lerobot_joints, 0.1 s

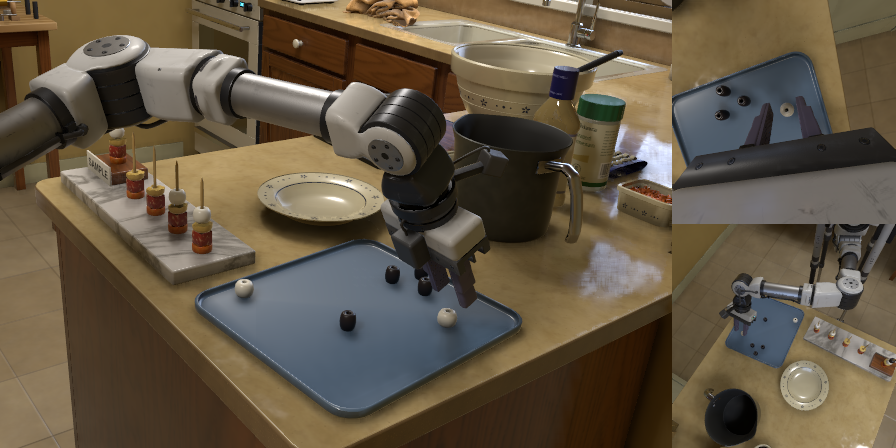R joints -17 106 87 95 100 82 -73, 789 -288 55, 46 -5 -88, -12 -99 0, 33. Torso joints 565. Camera 142 -720 466, 66 63 -41, 71 -70 7
{"j1.pos": -17.4, "j2.pos": 106.1, "j3.pos": 87.5, "j4.pos": 95.4, "j5.pos": 100.3, "j6.pos": 82.4, "j7.pos": -72.9, "grip.pos": 30, "t1.pos": 565.2}

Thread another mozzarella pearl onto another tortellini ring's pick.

{"j1.pos": -17.6, "j2.pos": 105.8, "j3.pos": 87.7, "j4.pos": 95.7, "j5.pos": 100.6, "j6.pos": 82.1, "j7.pos": -73.0, "grip.pos": 30, "t1.pos": 565.2}
